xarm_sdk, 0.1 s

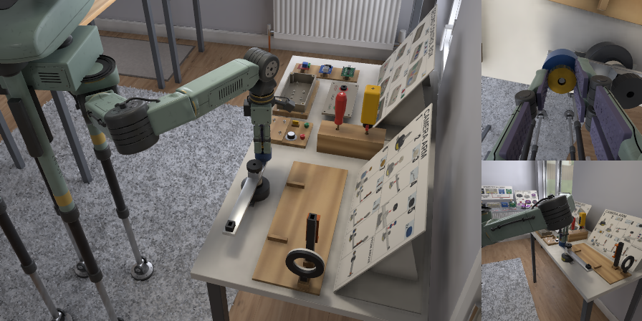R 674 -4 112, 0 -1 -100, 6 -100 1, 28. Base. Camera 809 -1052 975, -14 74 -66, 99 14 -5
arm.set_servo_cartesian([674.4, -4.2, 112.2, 179.4, 0.1, 3.2])
arm.set_gripper_position(198)
base.move(0.0, 0.0, 0.0)

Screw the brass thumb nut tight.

arm.set_servo_cartesian([674.4, -4.2, 112.2, 179.9, 0.2, -24.3])
arm.set_gripper_position(115)
base.move(0.2, -0.1, 0.0)
